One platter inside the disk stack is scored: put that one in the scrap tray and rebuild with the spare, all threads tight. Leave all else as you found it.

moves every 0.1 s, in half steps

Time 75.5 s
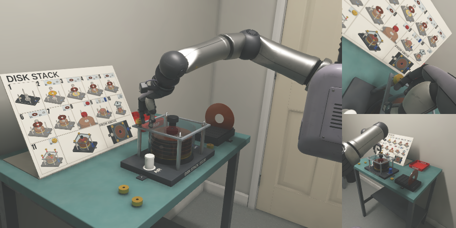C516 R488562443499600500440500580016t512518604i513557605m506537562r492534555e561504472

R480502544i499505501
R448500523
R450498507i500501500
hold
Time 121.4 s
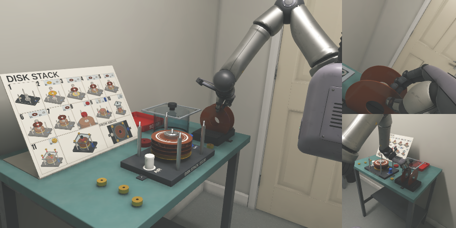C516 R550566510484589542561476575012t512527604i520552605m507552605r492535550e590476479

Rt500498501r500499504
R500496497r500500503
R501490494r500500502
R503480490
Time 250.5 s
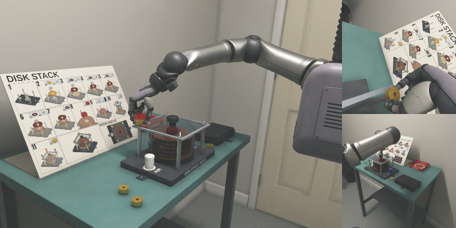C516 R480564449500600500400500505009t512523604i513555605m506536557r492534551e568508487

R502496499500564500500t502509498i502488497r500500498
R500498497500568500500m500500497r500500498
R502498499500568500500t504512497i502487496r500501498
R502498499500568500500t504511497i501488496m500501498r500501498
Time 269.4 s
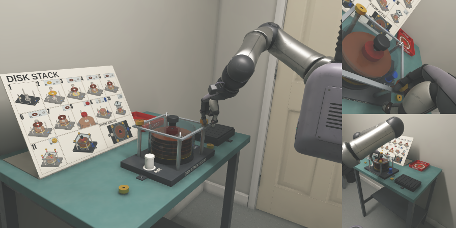C516 R531563451500600500451500587017t513518604i513558605m505536562r492534555e581497493

R502502543
R542498543i500501500
R560498520
R558500494
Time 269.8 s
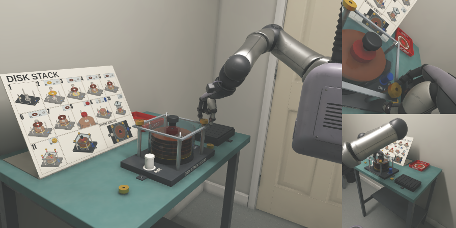C516 R533563458500600500450500587021t513518604i513567606m505536562r492534555e588498497

R524498465i499493500
R482498449
R448500461e443502467
R433500480
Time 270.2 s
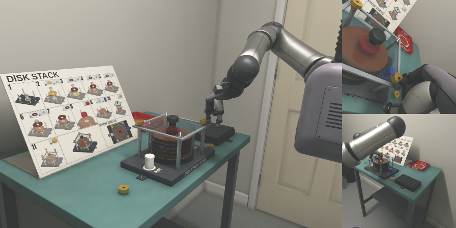C516 R535563452500600500451500587016t513518604i512557605m506536562r492534555e583497494

R454504515i500504500
R491502542i500504500
R537500542
R559498529
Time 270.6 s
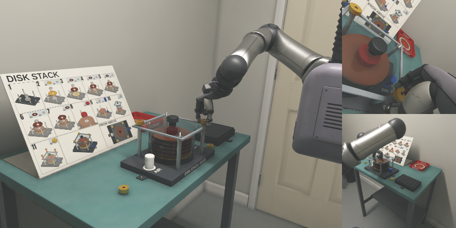C516 R530563457500600500450500587019t513518604i514563606m505536562r492534555e585498496

R559500499
R534498469i499493499
R490498453i500494500
R452498456
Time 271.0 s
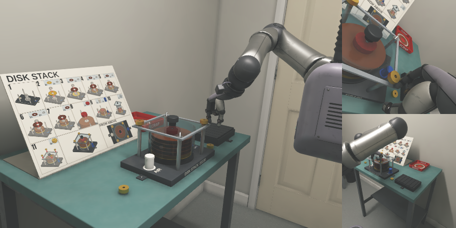C516 R537563455500600500450500587018t513518604i512561605m505536562r492534555e586497496

R440500480i501498500
R446502508i500504501e482512496
R486502535
R528500544i500502500
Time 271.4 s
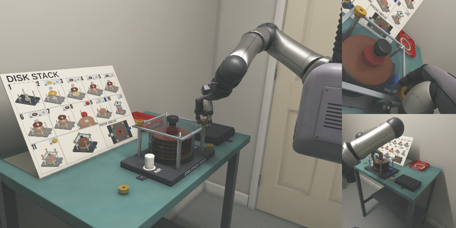C516 R529564454500600500450500587017t513518604i513560606m505536562r492534555e582498494

R556498531i500501500
R563500508
R539498476
R500498453i500493499
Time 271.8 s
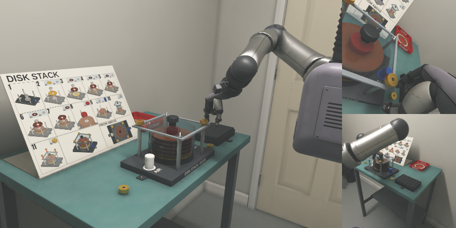C516 R537563457500600499450500587018t513518604i513562606m505536562r492534555e589498497

R458500454i500498499
R437500469i501499500
R445502503
R475502534i500505501
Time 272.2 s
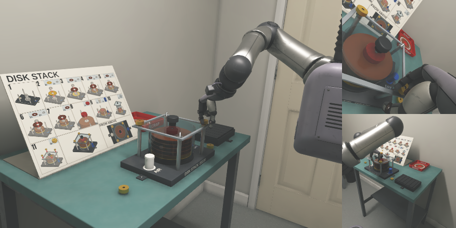C516 R530563452500600500450500587017t513518604i513559605m505536562r492534555e581497492

R523500545e546512535
R556498538
R564500512
R552500483i499494499
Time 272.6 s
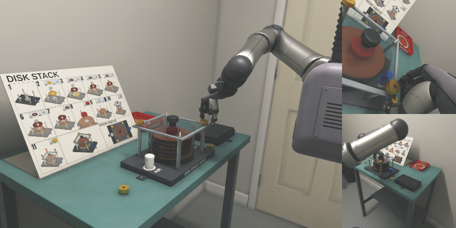C516 R535564459500600500450500587020t513518604i513566606m505536562r492534555e589498498

R505498456i500494499
R459498448i500498500
R434500465
R428500491i501503501
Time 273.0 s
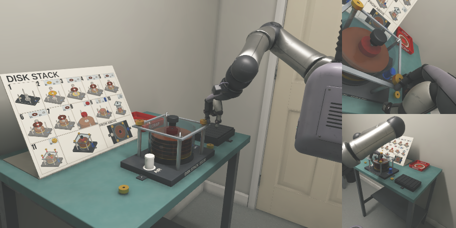C516 R534563452500600500451500587016t513518604i513557605m506536562r492534555e582497493

R460504533i500505501
R501500562i500502500
R521498552
R518498527
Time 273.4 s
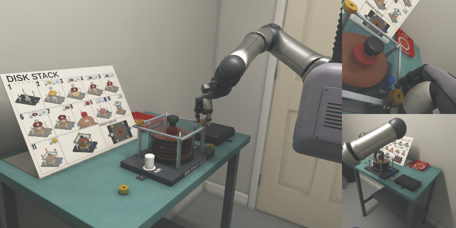C516 R530564459500600499450500587018t513518604i513561605m505536562r492534555e586498496

hold
hold
R498500497
Rt500504500i500497500
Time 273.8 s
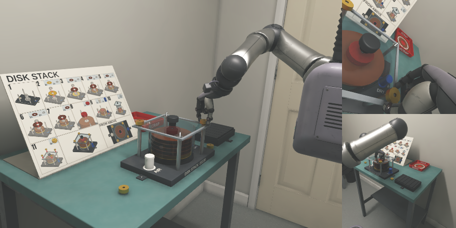C516 R530564460500600500450500587018t513518604i513561605m505536562r492534555e587498497

Rt500505500i500496500
Ri500496500
Rt500504500i500496500
Rt500499500i500496500
Rt500499500i499500500
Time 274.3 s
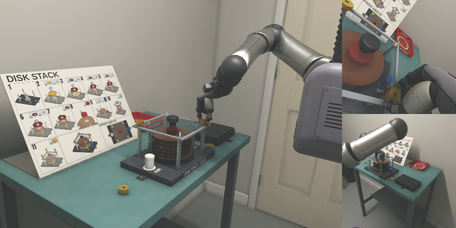C516 R530564460500600500450500587013t513521605i513557605m505536562r492534555e587498497

Rt500509498i501492498r500500499
Rt501519494i502483494m500500498r500500498
R500498497500504500500t502525491i504476491m500500497
R499498498500520500500r500500497e485504494
R499498498500538500500t502523491i504477491m500500497
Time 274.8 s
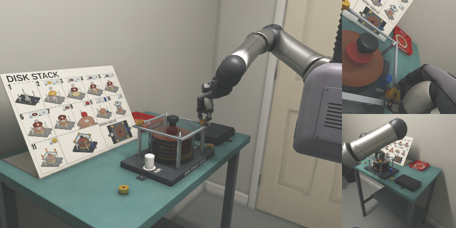C516 R530564460500600500456500590009t513524604i513555605m506536559r492534552e586498496

R499498498500554500500t502524491m500500497r500500498
R500498497502562499500r500500498e460478463
R500498497502568499500t505524491m500500497r500500498e461470457
R502498499500568500500e467464452
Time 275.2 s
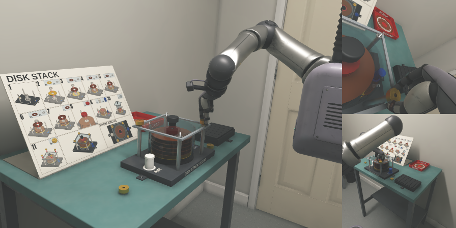C516 R530564460500600500493500600008t507525604i514554605m506537556r492534550e579496491

R503498498500568500500t510524491m500500498r500500498e471472457
R503498498500566500500e475472456
R503498498500554500500t512524491m500501498r500501498
R502498496500538500500
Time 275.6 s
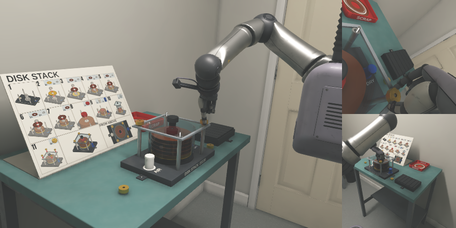C516 R530564460500600500529500596008t506525603i514554605m506537554r492534548e575491484

R502498496500528500500t513524491
R502498496500524500500t514524491r500501499
R500498497500498500500
Rt515525490
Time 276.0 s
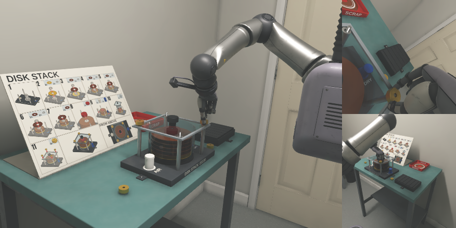C516 R530564460500600500536500593008t506525604i514554605m506537553r492535547e574491482

hold
Rt516525490i502479491r499501500
hold
R500498497t513520493i501482494
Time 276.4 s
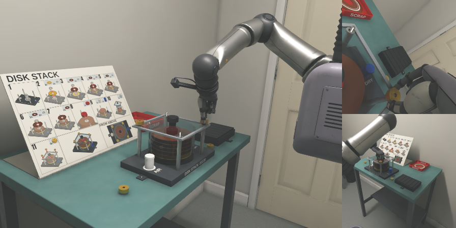C516 R530564460500600500533500594009t508524604i514554605m506537553r491536547e574491483

Rt505508498i501493498r501500500
Rt499500500i501500500r501499500
Rt499498500i501502500
Rt500497500i500503500
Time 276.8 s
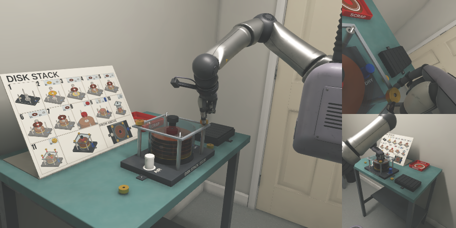C516 R530564460500600500534500594011t507523604i515556605m506537553r492536547e574491483

Rt501496500i500503500
Rt503494500i499505500m500499504r500499503
Rt504496500m500500505r500499504
Ri499502500m500500506r500500506
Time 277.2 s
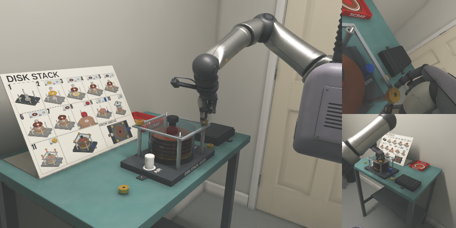C516 R530564460500600500534500594019t510517604i514562605m506537557r492534550e574491483

R500484497t503500500i499500500m500500505r500499505e507484492
R499468496500498500500m500500504r500499504e514468482
R490450487500490500500m500500503r500499503e514460475
R477444472500476500500e505468474
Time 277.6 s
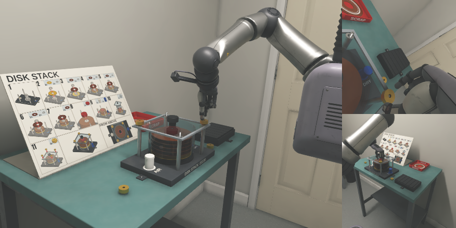C516 R529558459500600500531500595019t512517604i513561605m506537562r492533555e576487480

R452458449500456500500
R432480429501436502500
R418498414501424502500
R413504407500420500500
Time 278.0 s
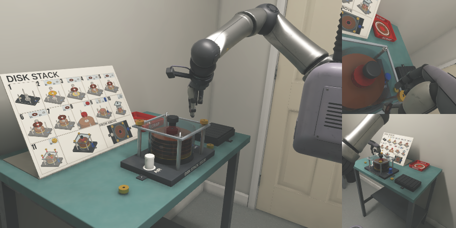C516 R519554449500600500499500600019t512517604i513561605m506537562r492533555e572485474

R412504409500420500500
R412504409500420500500
R413504410500418503500
R415504409500418503500
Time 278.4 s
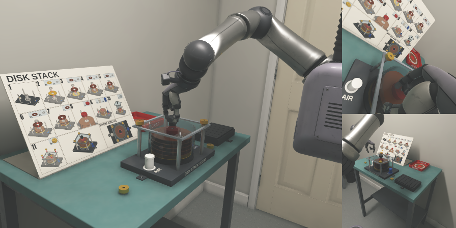C516 R502555431500600500446500584019t512517604i513561605m506537562r492533555e564488466

R415504409500418503500
R413506410500418500500e462542473
R412510409500418500500e460552473
R414520412498420501500e458560471
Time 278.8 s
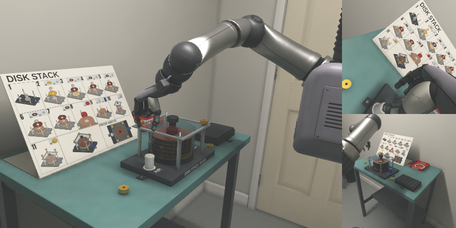C516 R489556416501600501415500553019t512517604i513561605m506537562r492533555e557495460

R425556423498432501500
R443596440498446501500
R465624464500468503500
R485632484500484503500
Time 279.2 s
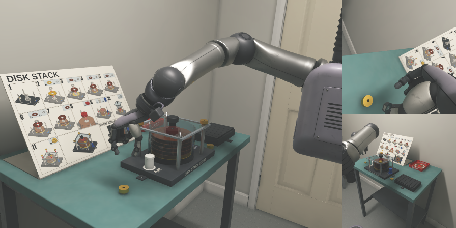C516 R477573405500600501402500520019t512518604i513561605m506537562r492533555e551507454

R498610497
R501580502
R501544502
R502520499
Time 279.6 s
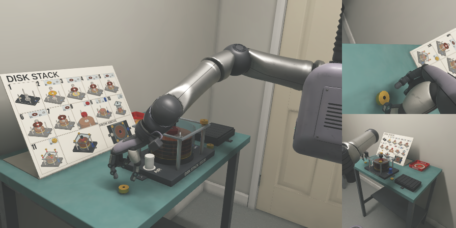C516 R477587405500600500402500518019t512518604i513561605m506537562r492533555e548515453

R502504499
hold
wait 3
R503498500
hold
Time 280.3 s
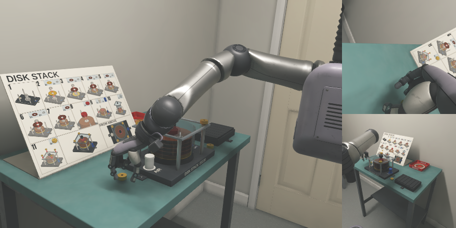C516 R477587405500600500402500519019t512518604i513561605m506537562r492533555e548515453

hold
hold
R496498515500502500500t501499501
R492500533500506500500t501500501
R484500562500512500500
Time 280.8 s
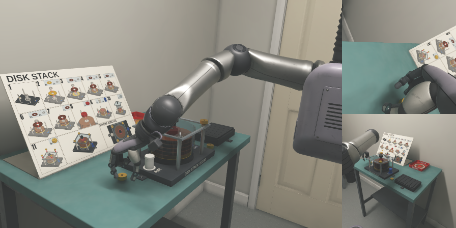C516 R476587407500600500402500520020t513517605i513561605m506537562r492533555e549515454

R479500578500516500500t500501500
R479498576500516500500
R485498556500512500500
R493498530500508500500
